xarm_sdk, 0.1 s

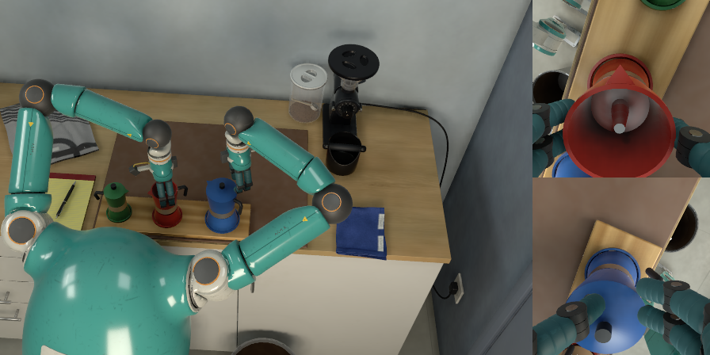R 400 -203 205, 1 0 -100, -79 -61 -1, 23, tips 0 -21 145, 12 19 146, -12 20 146. L 362 -4 136, 0 0 -100, 87 49 0, 62, tips 0 39 145, 12 -40 146, -12 -39 146. Base. Camera -628 -481 1551, 61 12 -78, 24 -97 4
right.set_servo_cartesian([400.2, -203.0, 205.3, -179.6, 0.0, -52.6])
right.set_gripper_position(156)
right.move_thumb(0.0, -20.8, 145.3)
right.move_index(11.5, 19.2, 146.2)
right.move_middle(-11.5, 19.6, 146.2)
left.set_servo_cartesian([361.6, -4.0, 136.3, -180.0, -0.1, 119.6])
left.set_gripper_position(417)
left.move_thumb(0.0, 39.4, 144.9)
left.move_index(11.5, -39.7, 146.0)
left.move_middle(-11.5, -39.3, 145.9)
base.move(0.0, 0.0, 0.0)

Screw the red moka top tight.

right.set_servo_cartesian([400.3, -203.1, 205.5, -179.6, 0.0, -52.6])
right.set_gripper_position(157)
right.move_thumb(0.0, -21.6, 146.0)
right.move_index(11.5, 19.1, 146.3)
right.move_middle(-11.5, 20.6, 146.2)
left.set_servo_cartesian([360.6, -3.5, 131.4, -179.6, -0.4, 97.7])
left.set_gripper_position(318)
left.move_thumb(0.0, 5.8, 135.1)
left.move_index(11.5, -12.9, 141.1)
left.move_middle(-11.5, -13.6, 141.0)
base.move(0.0, 0.1, 0.0)
